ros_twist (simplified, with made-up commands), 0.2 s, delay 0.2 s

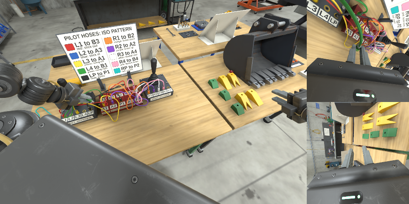R 634 -302 306, 83 35 -44, -20 -56 -81, 27. L 313 490 224, 56 -4 -83, 77 -34 54, 13. Base. Head 25 53. Camera 117 31 695, 54 25 -80, 42 -91 0

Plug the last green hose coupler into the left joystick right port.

right_twist: {linear: {x: 0.000, y: 0.000, z: 0.000}, angular: {x: 0.00, y: 0.00, z: 0.00}}
right_gripper: {position: 0.027}
left_twist: {linear: {x: -0.005, y: 0.019, z: -0.001}, angular: {x: 0.19, y: -0.03, z: -0.06}}
left_gripper: {position: 0.000}
cmd_vel: {linear: {x: 0.000, y: 0.000}, angular: {z: 0.00}}
head: {pan: 0.00, tilt: 0.00}
